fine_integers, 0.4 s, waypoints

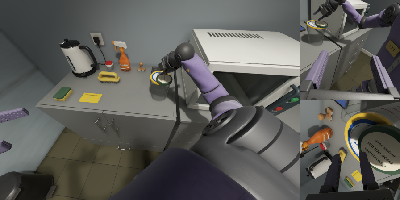R 397 -374 1066, 65 -15 -74, -73 16 -67, 29. L 305 100 1189, -21 -98 -7, -97 20 15, 68. Camera 92 -49 1358, 49 -40 -77, -63 -78 0
39685,-37399,106604,-16130,20100,-7756,2917,30533,9971,118928,11801,-12562,9145,6800

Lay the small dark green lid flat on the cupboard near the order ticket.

32905,-36058,106766,-13062,16884,-11722,3200,30497,9999,118923,11802,-12562,9162,6800
